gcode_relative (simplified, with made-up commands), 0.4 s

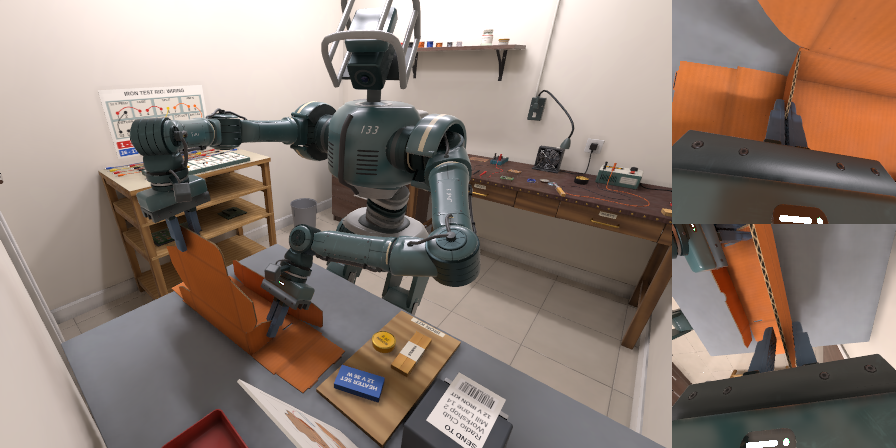R 570 -37 230, -7 0 -100, 100 7 -7, 23. L 495 103 34, 56 1 -83, 2 -100 0, 2. Base. Camera 788 576 551, -65 -62 -44, -69 73 0

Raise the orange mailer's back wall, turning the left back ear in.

T1 G91 G1 X-1.1 Y0.0 Z-21.8 A0.0 B0.2 C-0.4 S0.0
T2 G91 G1 X0.0 Y0.0 Z0.0 A0.0 B0.0 C0.0 S0.0
